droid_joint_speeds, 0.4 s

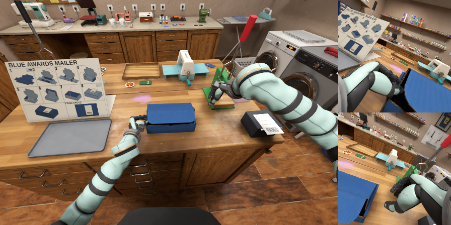R joints 53 56 -33 120 80 -103 112, 508 -167 197, 10 34 -94, 97 -23 2, 24, tips 13 21 105, 18 58 105, 3 58 105. L joints 12 16 -28 119 -6 -67 135, 506 104 86, 69 -61 -38, -66 -75 0, 6, tips 14 -26 106, 19 -46 107, 3 -44 105. Torso joints 291. Base. Head 0 42. Camera 116 -1 540, 69 0 -73, 0 -100 0

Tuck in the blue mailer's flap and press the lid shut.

[0.57, -0.40, -0.48, -0.25, 0.20, -0.45, 0.04, 0.70, 0.000, 0.000, 0.000, 0.000, 0.000, 0.000, 0.000, 0.000, 0.000, 0.00, 0.00, 0.00, 0.00, 0.00, 0.00, 0.00, 1.00, 0.000, 0.000, 0.000, 0.000, 0.000, 0.000, 0.000, 0.000, 0.000, 0.000, 0.000, 0.000, 0.000, 0.00, 0.00]
